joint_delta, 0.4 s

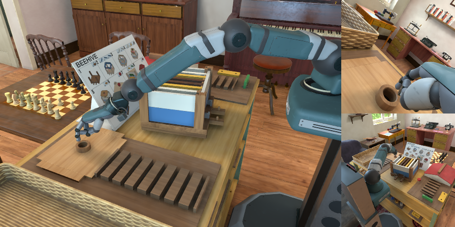R joints -30 71 54 7 11, 748 416 50, 13 21 -97, 92 34 20, 0, tips 21 79 94, 21 89 125, 5 40 64. Torso joints 634. Base. Camera 192 964 611, 35 -77 -53, -91 -42 0

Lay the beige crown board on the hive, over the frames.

R502555363617666500t500501500i500499500m500500499 B500500500
